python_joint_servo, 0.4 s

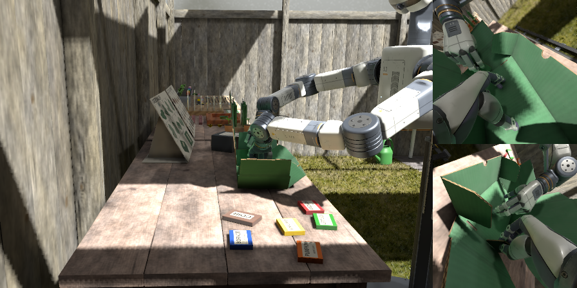R joints 72 49 -89 97 85 -36 -49, 587 -142 56, 41 -3 -91, 8 100 0, 0, tips 12 39 124, 22 51 124, 4 51 123, -10 42 56, -22 42 51. L joints 60 21 -70 73 91 -64 -54, 561 2 19, 1 -2 -100, 8 100 -2, 92, tips 12 7 124, 23 -106 124, 6 -94 128, -10 -40 66, -21 -39 60. Torso joints 659. Base. Camera 788 1378 428, -4 -98 -21, -100 4 0
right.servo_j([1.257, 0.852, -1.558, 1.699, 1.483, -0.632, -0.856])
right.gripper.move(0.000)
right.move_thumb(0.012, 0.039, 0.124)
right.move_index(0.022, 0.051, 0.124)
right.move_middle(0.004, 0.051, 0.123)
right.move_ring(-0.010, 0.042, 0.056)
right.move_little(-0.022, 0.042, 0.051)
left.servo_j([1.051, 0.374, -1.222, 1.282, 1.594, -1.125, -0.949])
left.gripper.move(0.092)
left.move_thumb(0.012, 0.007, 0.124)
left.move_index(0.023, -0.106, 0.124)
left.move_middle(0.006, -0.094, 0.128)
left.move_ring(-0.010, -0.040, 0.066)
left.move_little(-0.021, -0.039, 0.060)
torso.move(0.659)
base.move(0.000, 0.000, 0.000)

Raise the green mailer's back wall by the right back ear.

right.servo_j([1.249, 0.845, -1.562, 1.681, 1.499, -0.637, -0.867])
right.move_thumb(0.021, 0.071, 0.108)
right.move_index(0.020, 0.040, 0.119)
right.move_middle(0.005, 0.038, 0.118)
left.servo_j([1.061, 0.491, -1.140, 1.503, 1.579, -1.041, -0.795])
left.gripper.move(0.096)
left.move_thumb(0.014, 0.012, 0.123)
left.move_index(0.023, -0.105, 0.124)
left.move_middle(0.006, -0.105, 0.125)
